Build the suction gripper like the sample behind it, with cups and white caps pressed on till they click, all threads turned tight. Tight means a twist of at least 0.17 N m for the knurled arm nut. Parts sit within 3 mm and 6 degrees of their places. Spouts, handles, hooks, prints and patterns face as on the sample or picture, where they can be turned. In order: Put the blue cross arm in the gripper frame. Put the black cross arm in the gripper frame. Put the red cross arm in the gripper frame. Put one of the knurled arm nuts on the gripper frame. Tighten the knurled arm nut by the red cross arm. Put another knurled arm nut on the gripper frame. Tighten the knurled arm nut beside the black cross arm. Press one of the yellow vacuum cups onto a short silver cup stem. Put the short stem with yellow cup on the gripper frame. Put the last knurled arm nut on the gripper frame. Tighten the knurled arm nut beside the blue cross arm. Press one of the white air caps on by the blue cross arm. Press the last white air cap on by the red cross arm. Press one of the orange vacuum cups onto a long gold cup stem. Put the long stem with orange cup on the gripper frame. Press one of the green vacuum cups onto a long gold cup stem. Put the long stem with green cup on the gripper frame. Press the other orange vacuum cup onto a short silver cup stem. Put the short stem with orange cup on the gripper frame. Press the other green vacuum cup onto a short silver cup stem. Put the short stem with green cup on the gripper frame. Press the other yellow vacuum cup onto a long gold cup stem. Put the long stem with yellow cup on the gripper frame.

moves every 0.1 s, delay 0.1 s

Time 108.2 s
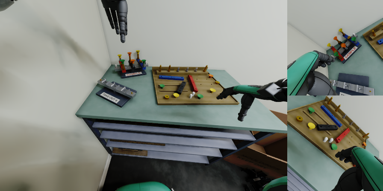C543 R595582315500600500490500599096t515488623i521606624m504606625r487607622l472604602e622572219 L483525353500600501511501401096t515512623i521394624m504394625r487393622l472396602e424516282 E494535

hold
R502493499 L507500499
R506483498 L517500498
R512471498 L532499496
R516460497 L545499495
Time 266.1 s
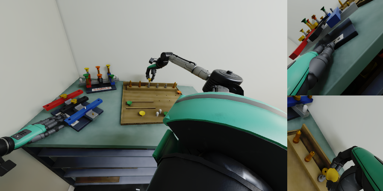C536 R524587421500600500445499584028t515525625i524567626m507568626r490542557l479541552e580542328 L407623310505594533474533409029t555396574i527357597m504346602r482355597l460380589e407573190 E445531

R499506500
R499506500 Ll500498497
R499506500
R500506500
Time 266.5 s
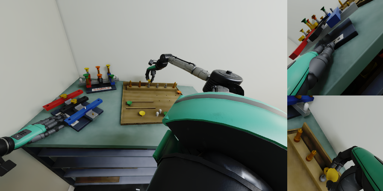C536 R523590421500600500445499584028t515525625i524567626m507568626r490542557l479541552e580542328 L407623310505594533475533409029t555396574i527357597m504346602r482355597l460379588e407573190 E445531

R500506500
R500504500
hold
hold
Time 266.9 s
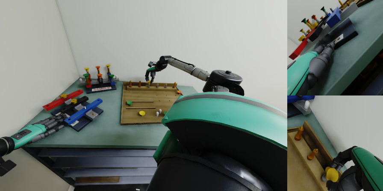C536 R523591421500600500445499583028t515525625i524567626m507568626r490542557l479541552e580542328 L407623310505594533475533409029t555396574i527357597m504347602r482355597l461380588e407573190 E445531

Rt500507498i500497499m500496498
Rt500502500i500499500m500499500 Lm500504505
Rt500499500i500501500m500501500
Rt500499500i500502500m500502500
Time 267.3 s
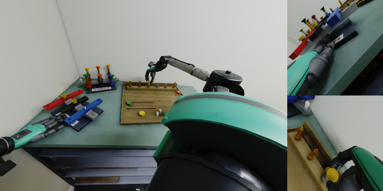C536 R523591421500600500445499583029t515524625i524568626m507568626r490542557l479541552e580542328 L407623310505594533475533409029t555396574i527357597m504346602r482355597l461380588e407573190 E445531

Rt500498500i500502500m500502500 Lm500504504
Rt500498500i500503500m500503500
Rt500495500i500506500m500506500r500499502l500500501
Ri500506500m500506500r500500503l500500503
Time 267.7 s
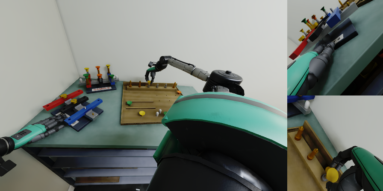C536 R523592421500600500445500584034t515521625i524570626m507571626r490542557l479541552e580542328 L407623310505594533475533409029t555396574i527357597m504347602r482355597l461380588e407573190 E445531

Rr500499504l500499503
Rt500499500
Rr500500502l500500502
Rm500500499r500500502l500500502
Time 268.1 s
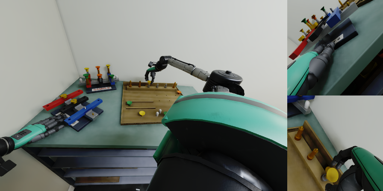C536 R523592421500600500445500584043t514518625i524576626m507576626r490541562l478540556e580542328 L407623310505594533475533409029t555396574i527357597m504346602r482355597l461379588e407573190 E445531

Rr500500502 Li500501502
Rr500500502l500500502
Rr500500502
Rr500500502 Li500500501m500504505
Rl501500501
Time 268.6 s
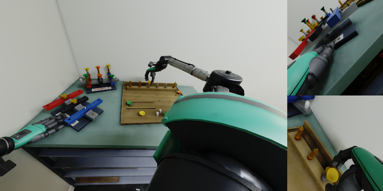C536 R523592421500600500445499583043t514518625i524576626m507576625r490541564l478540558e580542328 L407623310505594533474533409029t555396574i527356597m504347602r482355597l461379588e407573190 E445531

R500499500r500499501
R500495500 Li499502502m500504504
R501492499l500499501 Li500501501m500504504
R503492495501500500500
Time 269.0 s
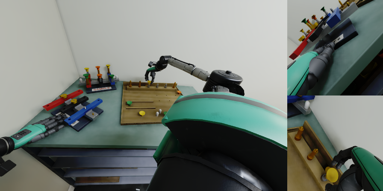C536 R523590421500600500445499583043t514518625i524576626m507576625r490540566l479540559e580542328 L407623310505594533475533409029t555396574i526357598m504347602r482355597l461379588e407573190 E445531

R506494490
R510497486501500501500 Li500499499
R510500485e516502486
R507503490500500501500e510502491 Ll500501500
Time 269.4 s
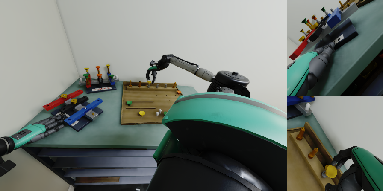C536 R526588416499600502445498583043t514518625i524576626m507576625r490540566l478539560e586542323 L407623310506594533475533409029t555396574i527357598m504347602r482355597l461379588e407573190 E445531

R502506497e504502496 Li500500499m501504503
R500511500 Ll499498497
R500514501500500500500 Ll499496495
R502518500 Li500500499m500505505
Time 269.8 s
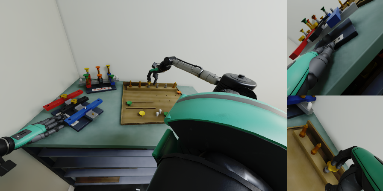C536 R527590415498600503445496583042t514518625i524575625m507575624r490540566l478539560e587543322 L407623310505594533475533409028t555396574i526357598m504347602r482355597l461381590e407573191 E445531

R503521501i500501500 Li500499498m500504504
R503522501m500501501 Li501499498
Rm499501502 Li501499497m501504504
Rm499502503 Li501499497m501503504
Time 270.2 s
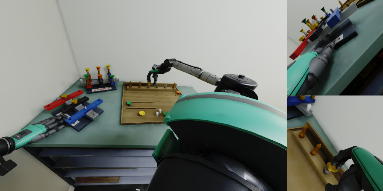C535 R527591416495600506445492583041t514518625i524574624m506574624r490540566l478539560e587543323 L407623310505594533475533409028t555396574i526357598m504348602r482355597l460380588e407573192 E445531

Li501499497
Ri500503502m500503503 Li501499496m500503505
R503518501m500504503 Li501498495
R501509501 Li501497494m500503504
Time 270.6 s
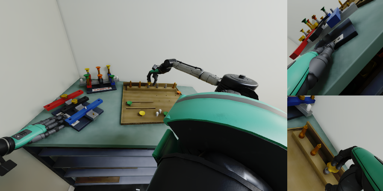C535 R527591416495600506445492583041t514518625i523574625m506574624r490540566l478539560e587543323 L406623310505594533475533409029t555396574i527356597m505347602r482355597l460380588e407573192 E445531

R500501502i500503501m500504503 Li500499500m500502502
R498497504i500503501 Lm500502503
R495495506 Li499502504m500502502
R490496513i500499500 Li499502503m499504504
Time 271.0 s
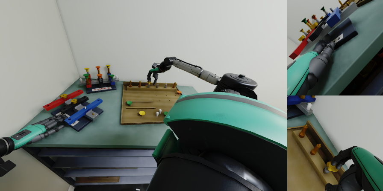C536 R527589415498600503445496584044t514518625i523577626m506576627r490540566l478539560e586542323 L406623309505594533475533409030t555396574i527355595m505346601r482355597l460379588e407573190 E445531

R488500517i500498499m500499499
R491506512m500498498 Li500501501m499503504
R497509504 Li500499499m500503504
R501508500 Lm500504504
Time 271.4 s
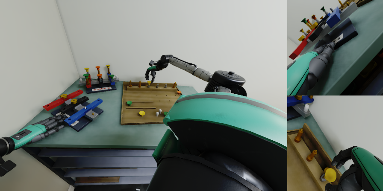C536 R523590420498600502445497583043t514518625i523575626m506576626r490540566l478539560e581542327 L407623309505594533474533409030t555396574i527356596m504346601r482355597l460379588e407573190 E445531

R501506499 Li500501501m500506506
R500504500 Li501500500m500504504
Li500500499
Li500501500
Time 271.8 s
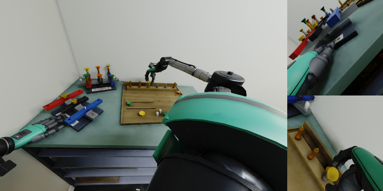C536 R523592420498600502445497584043t514518625i523575625m506576625r490540566l478539560e581542327 L407623310505594532474533409030t555396574i527355596m504346602r482355597l460379588e407573190 E445531

hold
Rt501504500i500496500m500496500 Li500501501
Rt501510500i500491500m500491500
Rt500513500i500488500m500488500
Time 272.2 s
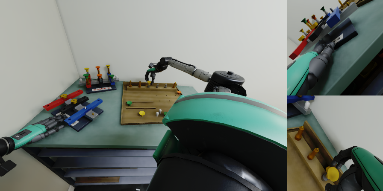C536 R523592420498600502445497584039t515519625i523574625m506574625r490540566l478539560e581542327 L407623310505594532474533409029t555396574i527356596m504346602r482355597l460379588e407573190 E445531

Rt500513500i500488500m500488500 Li500501501l500501501
Rt500502499i500499499m500500499 Lm500504504l500498497
Rt501508497i499499499m500499498r500501498l501500498 Li500501502
Rt501511496i499499498r500500497
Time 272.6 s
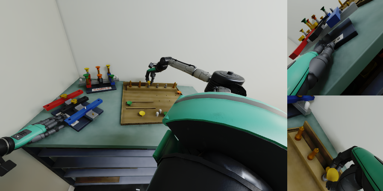C536 R523592420498600502445497584029t515524626i524567626m506568626r490540566l478539560e581542327 L407623310505594532474533409029t555396574i527357596m504346601r482355597l461380589e407573191 E445531

Rt501510497m500497498l501500497
Rt501510498i500494499m500494498r500500497l501500497 Li500501501m500504505
Rt501508498r500500497
Rr500500497l501500498
